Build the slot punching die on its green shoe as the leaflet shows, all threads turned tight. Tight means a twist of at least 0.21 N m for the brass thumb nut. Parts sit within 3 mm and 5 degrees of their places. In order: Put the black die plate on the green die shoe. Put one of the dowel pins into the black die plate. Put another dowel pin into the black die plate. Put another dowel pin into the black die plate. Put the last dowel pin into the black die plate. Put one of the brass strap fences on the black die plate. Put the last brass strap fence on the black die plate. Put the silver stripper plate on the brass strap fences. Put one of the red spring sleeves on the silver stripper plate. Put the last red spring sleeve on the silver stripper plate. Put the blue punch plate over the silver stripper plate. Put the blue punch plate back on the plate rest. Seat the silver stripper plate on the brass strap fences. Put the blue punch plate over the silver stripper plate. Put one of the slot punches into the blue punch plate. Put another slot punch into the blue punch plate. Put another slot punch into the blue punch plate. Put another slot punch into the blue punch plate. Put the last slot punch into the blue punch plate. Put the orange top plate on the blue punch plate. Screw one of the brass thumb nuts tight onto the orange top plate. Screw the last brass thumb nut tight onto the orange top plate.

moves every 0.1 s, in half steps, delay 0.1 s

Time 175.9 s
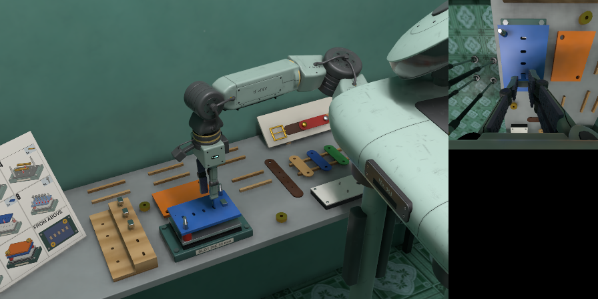C535 R484719517500600500461500592019e564666557

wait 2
R500502500
R500506500
R500510500
R500510500
R500510500
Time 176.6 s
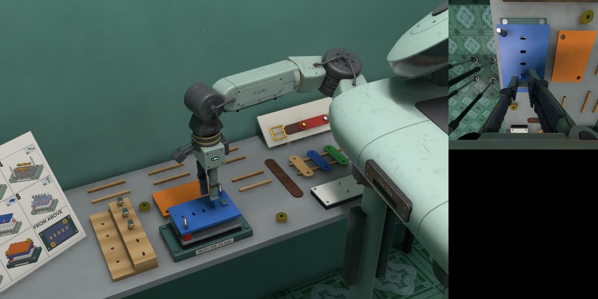C535 R484721517500600500461500592019e564667557

R500512500
R500512500
R500512500
R500510500
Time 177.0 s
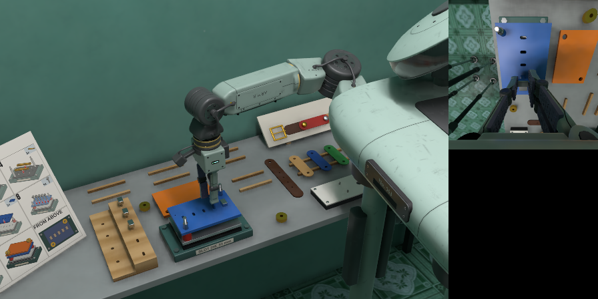C535 R483723517500600500461500592019e564668558

R500510500
R500512500
R500512500
R500512500
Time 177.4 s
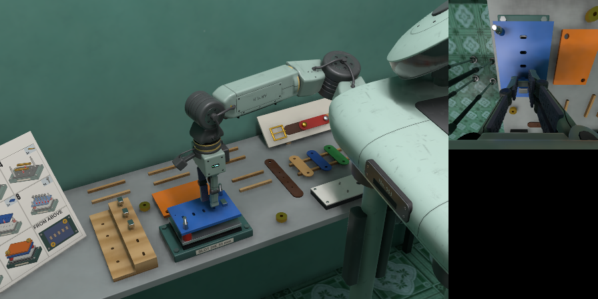C535 R484726517500600500461500592019e564669558

R500510500
R500510500
R500512500
R500512500
